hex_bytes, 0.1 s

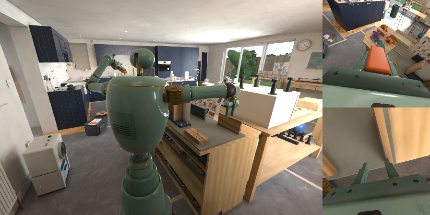R 559 421 1026, 0 100 -1, 93 0 36, 46. L -410 72 1458, 37 49 79, 90 3 -43, 42. Base. Camera 1431, 0 32 95, 100 1 0

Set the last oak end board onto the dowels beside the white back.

800800800800800800946800800800800800800B607EC76C84B
